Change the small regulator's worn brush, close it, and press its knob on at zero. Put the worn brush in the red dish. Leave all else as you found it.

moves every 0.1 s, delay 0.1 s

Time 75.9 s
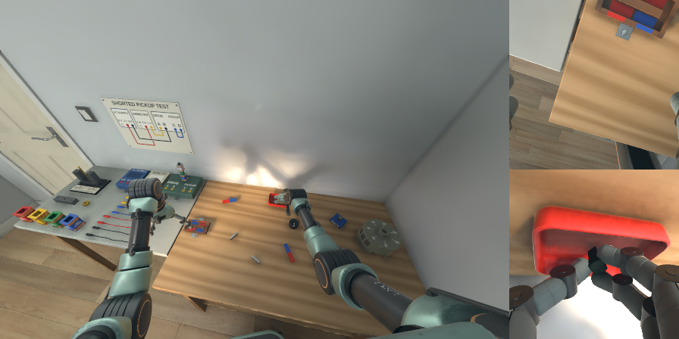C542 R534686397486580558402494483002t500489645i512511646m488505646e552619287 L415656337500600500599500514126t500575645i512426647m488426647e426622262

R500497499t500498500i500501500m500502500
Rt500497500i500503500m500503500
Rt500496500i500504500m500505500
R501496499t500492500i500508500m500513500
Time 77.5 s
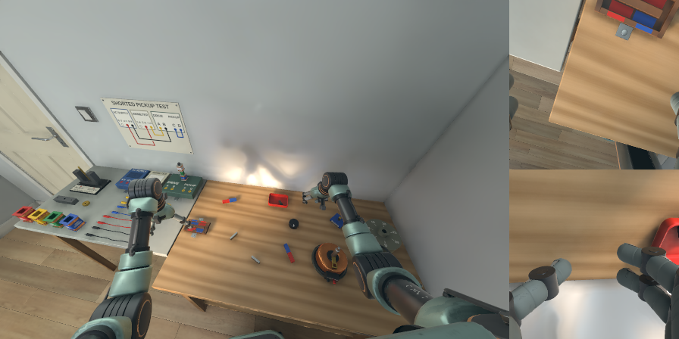C542 R576671381492596528401490507038t500472645i512527647m488527646e579617284 L414656337500600500599500514126t500575645i512426647m488426647e426622262

R552504480487507500500
R550504481488507500500
R545502482489506501500
R540502483490506501500
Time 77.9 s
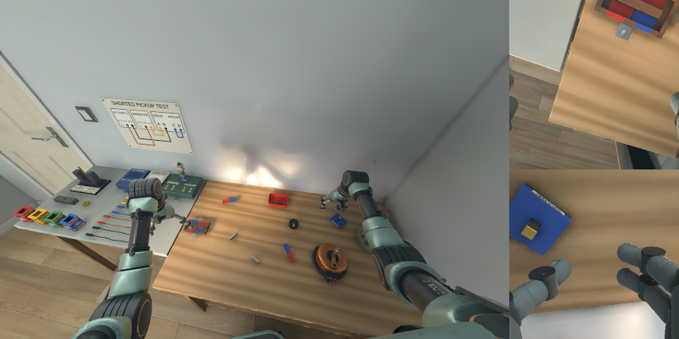C542 R596674373493599512402491518038t500472645i512527647m488527646e589610287 L414656337500600500599500514126t500575645i512426647m488426647e425622262

R534501486491505500500
R526500489493503500500
R515499493496502500500
hold
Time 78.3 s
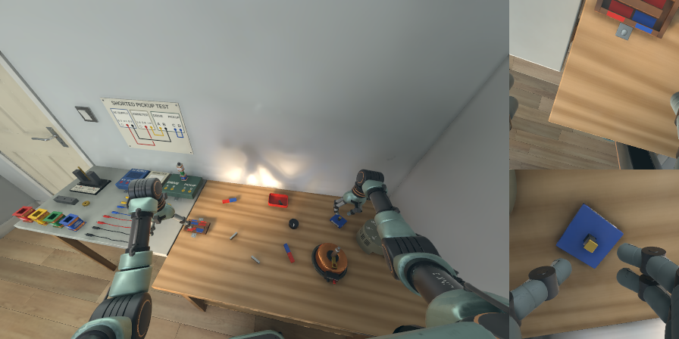C542 R608674368493600502403492524038t500472645i512527647m488527646e593605290 L414656337500600500599500514126t500575645i512426647m488426647e425622262

hold
hold
hold
R499508499500496499500t500503500i500496500m500497500
